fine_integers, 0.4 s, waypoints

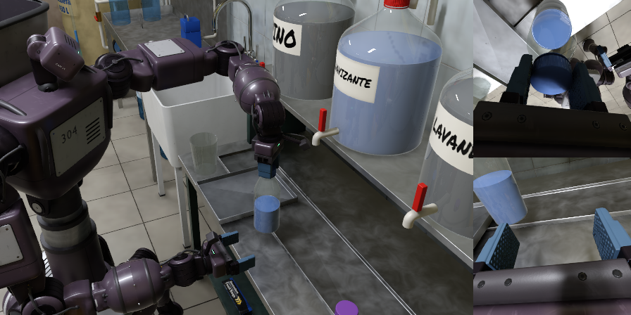R 560 92 841, 68 73 0, 73 -68 0, 94. L 576 268 1006, 1 -1 -100, -6 -100 1, 47. Camera 900 -768 1750, -32 78 -55, 93 37 -1
56039,9230,84146,-17357,-7580,-17373,9400,57640,26833,100638,31336,-958,129,4669

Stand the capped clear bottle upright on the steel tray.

55952,9217,84137,-17351,-7569,-17369,9400,49081,38385,99873,30895,-5436,86,3713
